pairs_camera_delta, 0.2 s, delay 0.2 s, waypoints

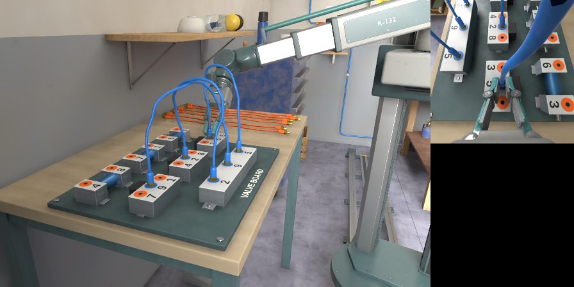R -14 -39 945, -22 92 -33, -94 -11 31, 12. Base. Camera 355, 0 -94 -34

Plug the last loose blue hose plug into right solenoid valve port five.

position x=+12 y=-30 z=+20 rotation rx=-0.1 ry=+0.0 rz=+0.1 grip=+12 | base forward=+0 left=+0 turn_left=+0.0
